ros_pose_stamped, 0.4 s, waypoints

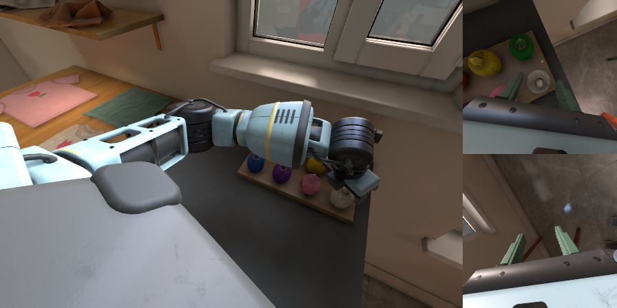R 312 -376 655, 48 0 -87, -87 1 -48, 60. L 608 67 829, 40 -16 -90, -35 -94 1, 64. Base. Head 46 46. Camera 187 58 1263, 49 50 -72, 72 -70 0
right_pose: {position: {x: 0.3119, y: -0.3763, z: 0.6550}, orientation: {x: -0.681, y: 0.688, z: -0.174, w: 0.179}}
right_gripper: {position: 0.0604}
left_pose: {position: {x: 0.6076, y: 0.0671, z: 0.8294}, orientation: {x: 0.960, y: -0.171, z: 0.218, w: 0.046}}
left_gripper: {position: 0.0644}
base: {forward: 0.0000, left: 0.0000, turn_left: 0.000}
head: {pan: 0.799, tilt: 0.799}

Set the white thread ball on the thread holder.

right_pose: {position: {x: 0.3119, y: -0.3763, z: 0.6549}, orientation: {x: -0.681, y: 0.688, z: -0.174, w: 0.179}}
left_pose: {position: {x: 0.5883, y: 0.0792, z: 0.8813}, orientation: {x: 0.960, y: -0.167, z: 0.219, w: 0.045}}
left_gripper: {position: 0.0704}
base: {forward: 0.0000, left: 0.0001, turn_left: 0.000}
